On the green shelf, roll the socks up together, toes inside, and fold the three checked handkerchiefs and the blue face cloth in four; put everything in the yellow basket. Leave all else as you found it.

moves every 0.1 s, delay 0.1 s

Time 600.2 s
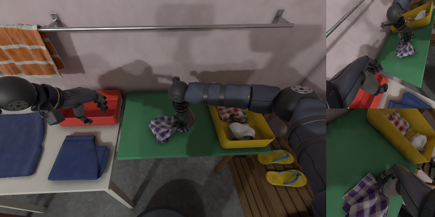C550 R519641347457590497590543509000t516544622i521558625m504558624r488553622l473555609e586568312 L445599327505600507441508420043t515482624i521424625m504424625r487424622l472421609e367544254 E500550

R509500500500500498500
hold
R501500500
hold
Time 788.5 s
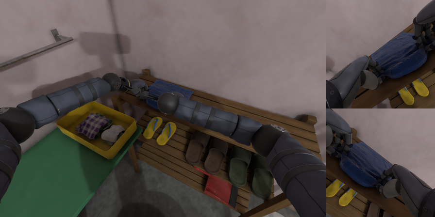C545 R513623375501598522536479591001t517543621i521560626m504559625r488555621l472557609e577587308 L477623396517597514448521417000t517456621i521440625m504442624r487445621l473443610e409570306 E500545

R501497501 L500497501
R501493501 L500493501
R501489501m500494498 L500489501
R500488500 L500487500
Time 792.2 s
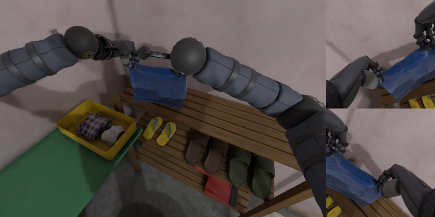C545 R515568365499592538515462591000t517544621i520560626m504558625r488553621l472556609e585565313 L474568376519593533471537412000t516456621i521440626m504442624r487446621l473444610e392548295 E500545

R501495493500491500500 L499496479500491500500i499513495m500505498
R500497494500490500500 L500498480499490500500
R500500495499490500500 L501499480499490500500
R500501496499489500500 L501500480499490500500
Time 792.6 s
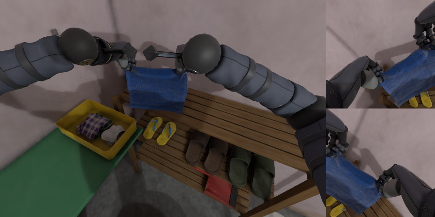C545 R515566362494592538502462593000t517544621i520560625m504558625r488553621l473555609e591564311 L473566367515593535484537408000t516456621i520440626m504442625r487447621l473444610e390546294 E500545

R500501496499489500500 L501501480499490501500
R499501496499489500500 L501501480499489501500
R499501496499489500500 L501502480499489500500
R500501496499489500500 L501502480499490500500
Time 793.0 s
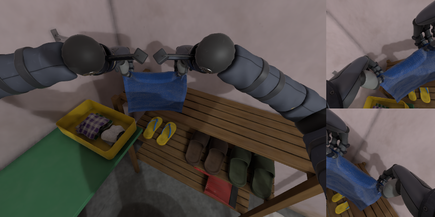C545 R515566360488593535486464592000t518544621i520560625m504558625r488553621l473555609e596565308 L474566358508593536499536407000t515456621i520440626m504442625r487447621l473444610e392544295 E500545

R500501496500489501500 L501501480499490500500e509491506
R500501496500490500500 L501500480499489501500
R500501496499490500500 L501501480499489501500
R500501496499489500500 L502501480499489500500
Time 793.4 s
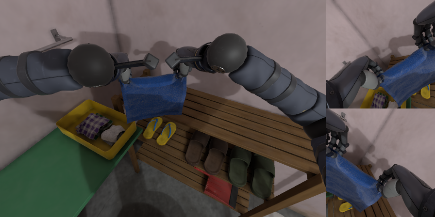C545 R514567358483593532471465589000t518544621i520560625m504558625r488553621l473555609e600567305 L474567349502593536515535408000t515456621i520441625m504442625r487447621l473444610e395541298 E500545

R500501497499490500500 L501501483499490500500
R500500498500493500500 L500501487499493501500e510490505
R500500499500496500500 L500500491499496501500e506489502
R500500499500498500500
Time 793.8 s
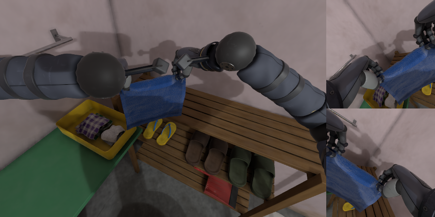C545 R514567357479594528460465585000t518544621i520560625m504557625r488553621l473555609e603568303 L474567342498594535526535410000t515456621i520441625m504442625r487447621l473444610e401539301 E500545

hold
hold
R500500500
hold
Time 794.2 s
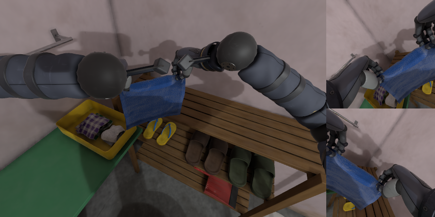C545 R514567357479594528459465584000t518544621i520560625m504557625r488553621l473555609e604568303 L474567342497594535527534410000t515456621i520441625m504442625r487447621l473444610e402537301 E500545

hold
hold
hold
hold
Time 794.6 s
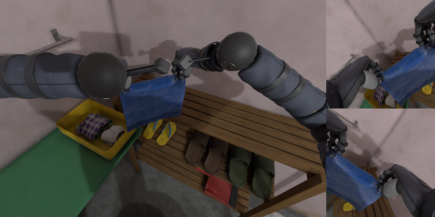C545 R514567357479594528459465584000t518544621i520560625m504557625r488553621l473555609e604568303 L474567342497594535527534410000t515456621i520441625m504442625r487447621l473444610e401537302 E500545

hold
hold
hold
hold
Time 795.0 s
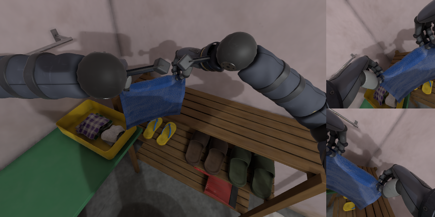C545 R514567357479594528459465584000t518544621i520560625m504557625r488553621l473555609e604568303 L474567342497594535527534410000t515456621i520441625m504442625r487447621l473444610e401537301 E500545

hold
hold
hold
hold
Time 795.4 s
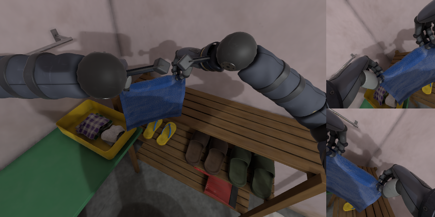C545 R514567357479594528459465584000t518544621i520560625m504557625r488553621l473555609e604568303 L474567342497594535527534410000t515456621i520441625m504442625r487447621l473444610e401537301 E500545

hold
hold
hold
hold
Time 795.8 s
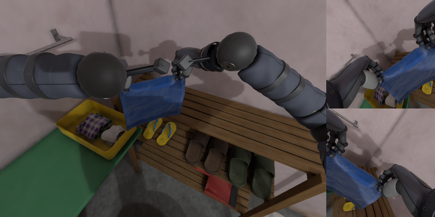C545 R514567357479594528459465584000t518544621i520560625m504557625r488553621l473555609e604568303 L474567342497594535527534410000t515456621i520441625m504442625r487447621l473444610e401537301 E500545

hold
hold
hold
hold
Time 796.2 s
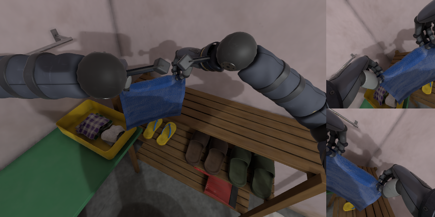C545 R514567357479594528459465584000t518544621i520560625m504557625r488553621l473555609e604568303 L474567342497594535527534410000t515456621i520441625m504442625r487447621l473444610e401537301 E500545

hold
hold
B500500501
B500500507
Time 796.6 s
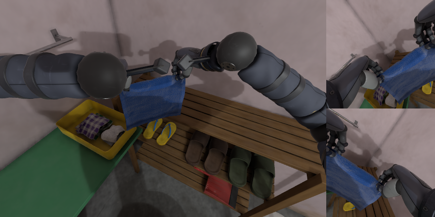C545 R514567357479594528459465584000t518544621i520560625m504557625r488553621l473555609e604568303 L474567342497594535527534410000t515456621i520441625m504442625r487447621l473444610e401537301 E500545

B500500516
B500500526
R498500500 B500500535
L498500500 B500500543
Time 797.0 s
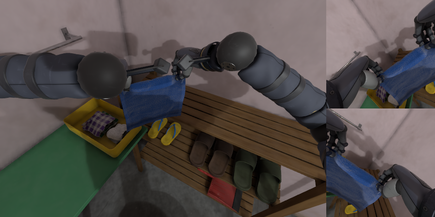C545 R514567357479594528459465584000t518544621i520560625m504557625r488553621l473555609e605568301 L474567342497594535527534410000t515456621i520441625m504442625r487447621l473444610e402537303 E500545

L498500499 B500500551
R499499500 L498500499500499500500 B500500557
B500500563
B500500569
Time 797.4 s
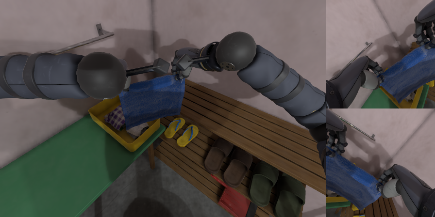C545 R514567357479594528459465584000t519544621i520560625m504557625r488553621l473555609e606568301 L474567342497594535527534410000t515456621i520441625m504442625r487447621l473444610e403537304 E500545

Ll500501500 B500500573
R499500499 B500500576
B500500578
B500500580
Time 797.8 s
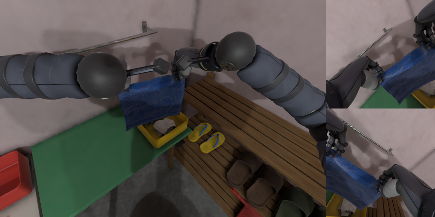C545 R514567357479594528459465585000t519544621i520560626m504557624r488553621l473555609e606568300 L474567342497594535527534410000t514456621i520441625m504442625r487447621l473445610e404537304 E500545

B500500579
B500500578
B500500576
B500500573
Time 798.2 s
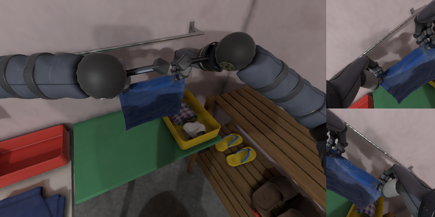C545 R514567357479594528459465585000t519544621i520560626m504556624r488553621l473555609e606568300 L474567342497594535527534410000t514456621i520441625m504442625r487447621l473445610e404537304 E500545

B500500568
R501499500 B500500562
B500500556
B500500549
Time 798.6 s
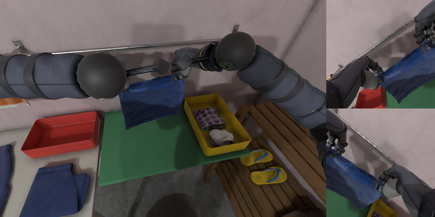C545 R514567357479594528459465585000t519544621i520560626m504556624r488553621l473555609e605568301 L474567342497594535527534410000t514456621i520441625m504442625r487447621l473445610e403537304 E500545

B500500541
R502500500 L501500500 B500500532
B500500524
B500500515
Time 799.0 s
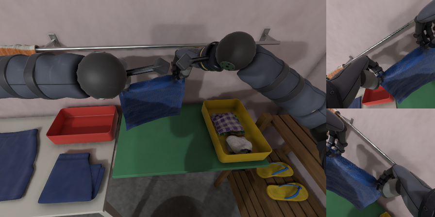C545 R514567357479594528459465585000t519544621i520560626m504556624r488553621l473555609e605568302 L474567342497594535527534410000t514456621i520441625m504442625r487447621l473445610e402537302 E500545

R502500499 L502500500
hold
hold
hold
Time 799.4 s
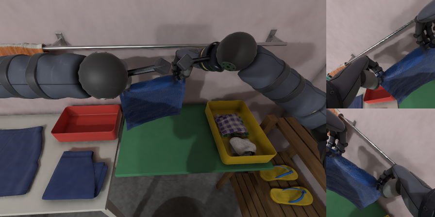C545 R514567357479594528459465585000t519544621i520560626m504556624r488553621l473555609e604568303 L474567342497594535527534410000t514456621i520441625m504442625r487447621l473445610e402538302 E500545

hold
hold
hold
hold
